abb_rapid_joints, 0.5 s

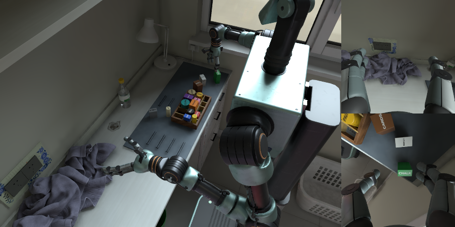R joints 3 58 58 61 -77 25, 365 -669 173, 0 0 -100, 60 -80 0, 78, tips 0 -48 146, 12 46 147, -12 47 147. L joints -29 6 138 -3 -30 98, 481 253 392, 98 -1 -19, -1 -100 1, 126, tips 0 75 145, 12 -74 147, -12 -74 147. Torso joints 890. Base. Camera 86 668 1210, 27 -61 -74, -92 -38 -1
T_ROB_R: MoveAbsJ [3.1,58.2,57.8,60.8,-76.7,25.3], vmax, fine, tool0;
T_ROB_R: g_MoveTo 77.6;
T_ROB_R: Set_thumb [0.0,-48.0,145.7];
T_ROB_R: Set_index [11.5,46.5,146.6];
T_ROB_R: Set_middle [-11.5,46.9,146.8];
T_ROB_L: MoveAbsJ [-28.7,5.7,137.7,-2.9,-30.1,98.0], vmax, fine, tool0;
T_ROB_L: g_MoveTo 126.1;
T_ROB_L: Set_thumb [0.0,75.1,145.4];
T_ROB_L: Set_index [11.5,-74.1,146.5];
T_ROB_L: Set_middle [-11.5,-74.1,146.5];
Set_torso [889.9];
Set_base [0.0,0.0,0.0];

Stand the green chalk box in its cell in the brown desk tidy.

T_ROB_R: MoveAbsJ [2.9,58.3,58.4,61.0,-76.7,25.7], vmax, fine, tool0;
T_ROB_R: g_MoveTo 78.2;
T_ROB_R: Set_thumb [0.0,-47.7,145.5];
T_ROB_R: Set_index [11.5,47.0,146.6];
T_ROB_R: Set_middle [-11.5,47.3,146.8];
T_ROB_L: MoveAbsJ [-28.7,5.9,137.7,-3.2,-30.0,98.5], vmax, fine, tool0;
Set_base [4.4,-28.6,-2.8];
